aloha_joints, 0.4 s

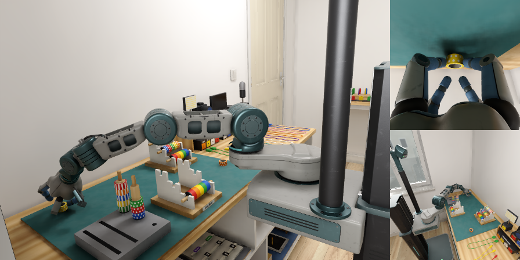R joints -24 -24 78 37 34 26 -25, 778 435 833, 69 2 -72, 48 73 49, 44, tips 0 -37 157, 36 0 157, 0 26 154, -26 0 154. Torso joints 578. Base. Camera -181 799 1294, 61 -75 -26, -78 -62 -7
[-0.412, -0.420, 1.366, 0.651, 0.585, 0.455, -0.441, 0.27, 0.000, -0.037, 0.157, 0.036, 0.000, 0.157, 0.000, 0.026, 0.154, -0.026, 0.000, 0.154, 0.578, 0.000, 0.000, 0.000]

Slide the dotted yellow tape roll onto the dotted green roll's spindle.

[-0.262, -0.647, 1.149, 0.828, 0.659, 0.506, -0.434, 0.17, 0.000, -0.030, 0.155, 0.024, 0.000, 0.153, 0.000, 0.024, 0.154, -0.023, 0.000, 0.154, 0.578, 0.000, 0.000, 0.000]
